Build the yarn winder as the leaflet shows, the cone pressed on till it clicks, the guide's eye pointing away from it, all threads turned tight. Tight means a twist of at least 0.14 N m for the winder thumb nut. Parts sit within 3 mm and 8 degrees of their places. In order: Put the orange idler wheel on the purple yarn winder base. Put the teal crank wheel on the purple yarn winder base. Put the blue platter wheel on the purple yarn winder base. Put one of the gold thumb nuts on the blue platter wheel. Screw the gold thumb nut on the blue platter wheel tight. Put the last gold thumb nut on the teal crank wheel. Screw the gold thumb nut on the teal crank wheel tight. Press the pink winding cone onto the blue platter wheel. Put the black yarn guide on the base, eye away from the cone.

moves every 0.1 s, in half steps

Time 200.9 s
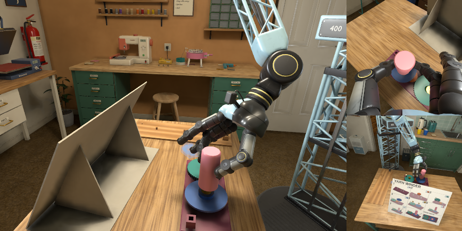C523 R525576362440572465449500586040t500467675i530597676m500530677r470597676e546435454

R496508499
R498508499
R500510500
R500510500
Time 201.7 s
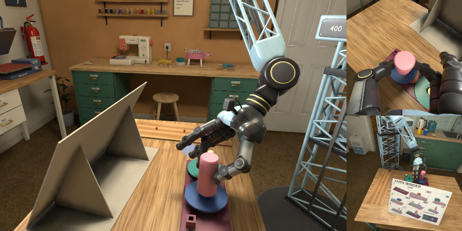C523 R524580362440572465449500586040t500467675i530597676m500530677r470597676e545439453

R500510500
R502510501
R502510501
R500510500
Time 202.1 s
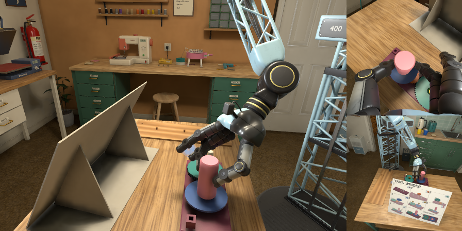C523 R524582362440572465449500586040t500467675i530597676m500530677r470597676e545441453

R500512500
R500512500
R500510500
R500500500
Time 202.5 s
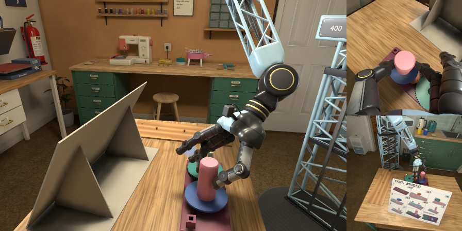C523 R524584362440572465449500586040t500467675i530597676m500530677r470597676e544443453

hold
R500500500
hold
hold
hold
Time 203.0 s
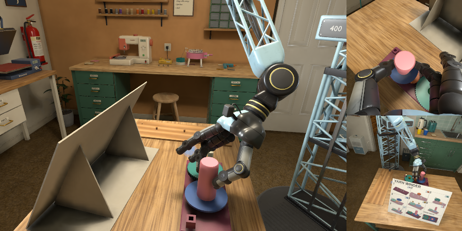C523 R524584362440572465449500586039t500467675i530597676m500530677r470597676e544443453

Rt500524492m500464485
R500502500t500526492i500499500m500461484
R500504500t500526491
R500506500i500499500
R500508500
R500510500i500499500m500461483
R500512500
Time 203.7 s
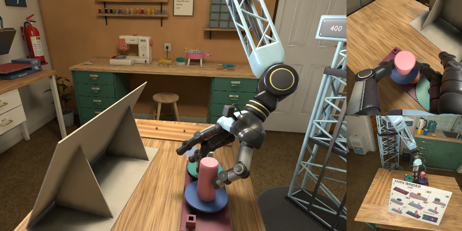C523 R524584362440572465449500586039t500468675i530595676m500530677r470597676e544443453

hold
R499514502
R499516502
R499518502
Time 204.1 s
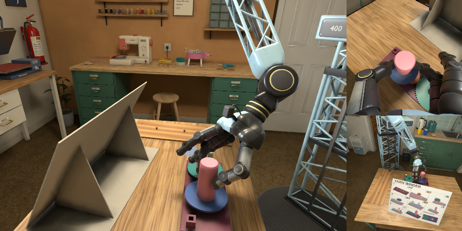C523 R524584362440571465449500586039t500468675i530595676m500530677r470597676e544444453

R500518500
R500520500
R502522501
R498502499500500500500
R500500500
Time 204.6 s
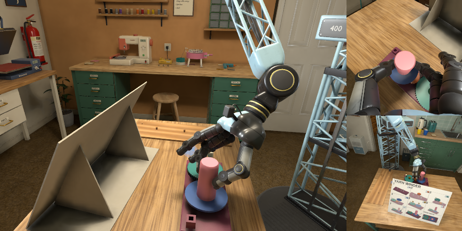C523 R524584362439571465449500586039t500468675i530595676m500530677r470597676e544444453

hold
hold
hold
hold
R500498500501498498500
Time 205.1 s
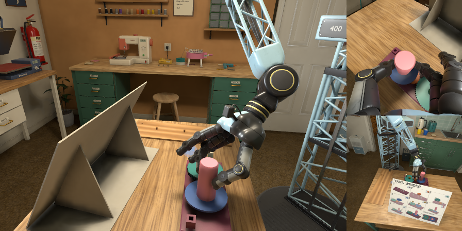C523 R524584362439571465449500586039t500468675i530595676m500530677r470597676e544444453

R500494500
hold
hold
R500498500
hold
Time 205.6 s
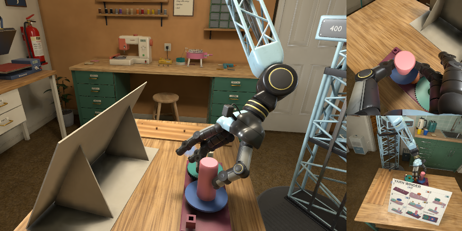C523 R524584362440572464448500586039t500468675i530595676m500530677r470597676e544443453

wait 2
Rt500522493m500467487
Rt500509498m500485496
R502496501t500499500m500500501
Rm500501500
hold
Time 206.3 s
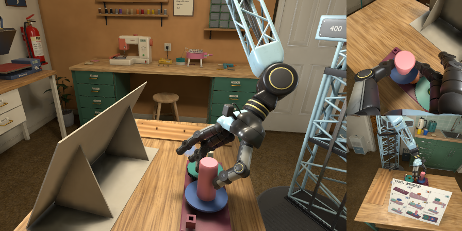C523 R524583362440572464448500586043t500465675i530595676m500532678r470597676e545442453

Rt500500499m500500499
Rt500498499m500501499
Rt500496500m500503500
Rt500496500m500503500
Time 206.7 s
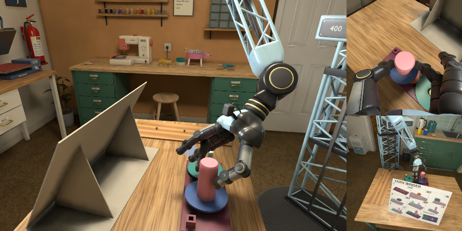C523 R524583362440572464448500586048t500463675i530595676m500534677r470597676e545442453

R500500500t500498500i500509496r500508496
Ri500519490m500502500r500516491
Rt500499501i500520488r500520487
R500498500i500516489m500501501r500515489
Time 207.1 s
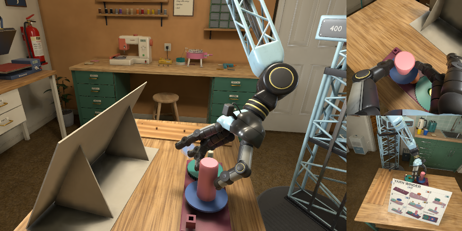C523 R524583362440572464449500586052t500461675i530613666m500536677r470615666e545442453

R500482500t500499501i500512491r500510492
R500464500i500509493r500509492
R503442509505492497500r500508493e516440528
R506428525511482493500i500502498r500505496e527422559
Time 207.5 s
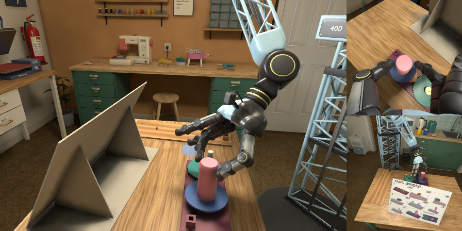C523 R525574363442573464445498584053t500461676i530624658m500537678r470622660e546435455

R514430553514474490500r500505496e540402570
R524446580516472489500r500502498e548392565
R534466595515472488500i500503497
R537482603514476490500r500501499
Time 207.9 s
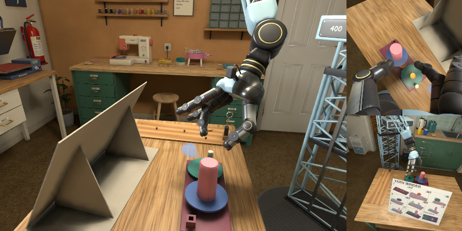C523 R531565379455581462430494572053t500461676i530622659m500537678r470623659e555416469

R535494609512478489500
R536498607514476490500
R535500609514476490500
R538500608514476490500
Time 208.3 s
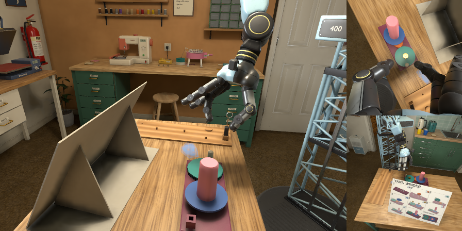C523 R539564401466587464419493559053t500461676i530622659m500537678r470623658e564404480

R538500608515476488500
R536500607515476488500
R536500607514478490500
R537500609514478490500
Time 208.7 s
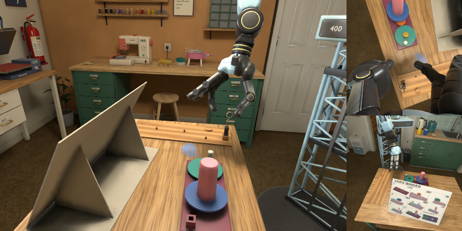C523 R547564423478592467410494544053t500461676i530622659m500537678r470623658e573395488

R538502608514478490500
R535506604514480490500
R533522597514478490500
R529540590516474489500
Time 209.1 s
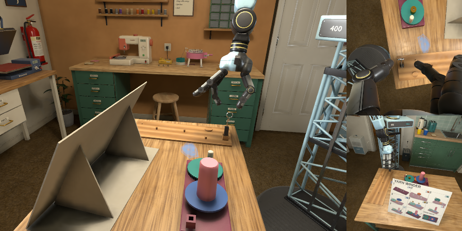C523 R554567445488596473404496529053t500461676i530622659m500537678r470623658e579391493

R522556562515476488500
R509564528511482491500
R503568509508490494500
R499566502
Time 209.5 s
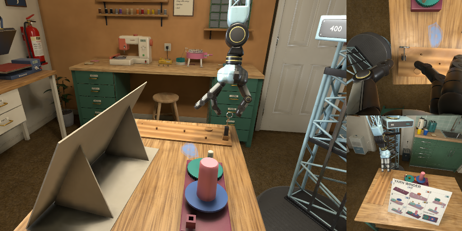C523 R557580451496598478402500517053t500461676i530622659m500537678r470623658e571399489

R500550500
R502532501
R502516501
hold
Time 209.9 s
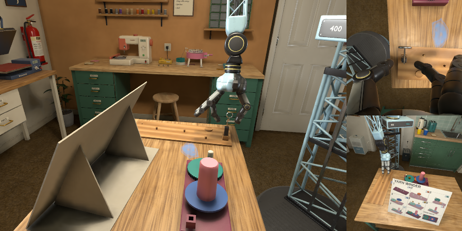C523 R557587451496598479402500518053t500461676i530622659m500537678r470623658e566406488

hold
hold
hold
R501514498500496500500t500503500i500502498m500497500r500501499
R499528497502494501500t500505500m500495500
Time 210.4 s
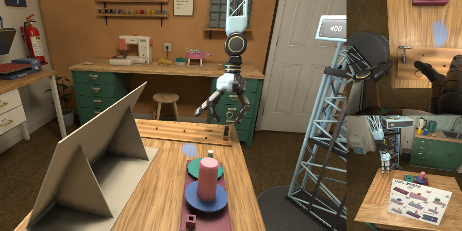C523 R557587451496598479401500517052t500461676i530622659m500536678r470623658e565407488

R499538497t500505500m500495500
R499536497t500505500m500495500r500502498
R503530499t500505500m500495500
R502522501t500501500m500498500
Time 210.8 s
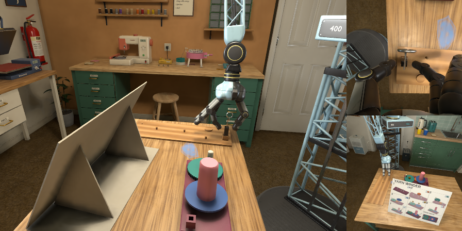C523 R557595451497598480401500515040t500467676i530621660m500530678r470622659e561414487

R500512500t500507498i500502499m500489497r500501499
Rt500502500i500503497m500498500r500502498
Rt500504499m500495499
R500500500t500500501m500504501r500504496
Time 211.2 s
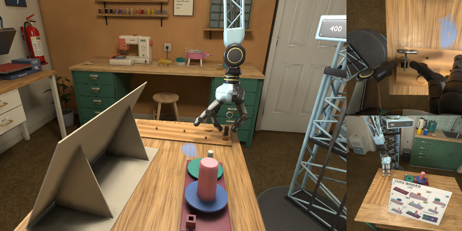C523 R557596451497598480401500515031t500471675i530623658m500525677r470621660e560416487

Rm500500501r500503497
Rt500503501m500497501
Rt500505500
Rt500505500m500495500r500504496
